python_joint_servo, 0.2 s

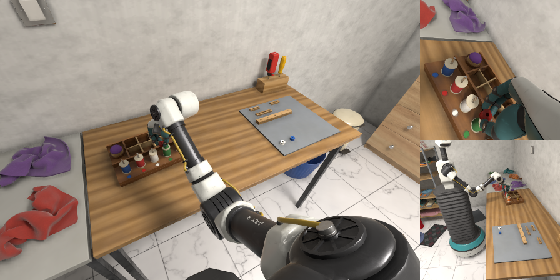R joints 37 7 90 21 -89 -19, 599 -234 922, 1 0 -100, 92 40 1, 13, tips 15 32 124, 24 61 125, 6 60 126, -10 43 56, -22 41 51. Torso joints 348. Base. Head -37 43. Camera 76 -53 1453, 56 -44 -70, -60 -80 2
arm.servo_j([0.638, 0.128, 1.563, 0.370, -1.552, -0.338])
arm.gripper.move(0.013)
arm.move_thumb(0.015, 0.032, 0.124)
arm.move_index(0.024, 0.061, 0.125)
arm.move_middle(0.006, 0.060, 0.126)
arm.move_ring(-0.010, 0.043, 0.056)
arm.move_little(-0.022, 0.041, 0.051)
torso.move(0.348)
base.move(0.000, 0.000, 0.000)
head.move(-0.643, 0.743)

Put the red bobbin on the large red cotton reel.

arm.servo_j([0.719, 0.028, 1.454, 0.339, -1.554, -0.446])
arm.gripper.move(0.000)
arm.move_thumb(0.014, 0.041, 0.122)
arm.move_index(0.024, 0.057, 0.124)
arm.move_middle(0.006, 0.055, 0.124)
arm.move_ring(-0.010, 0.043, 0.055)
arm.move_little(-0.021, 0.041, 0.052)
head.move(-0.641, 0.743)
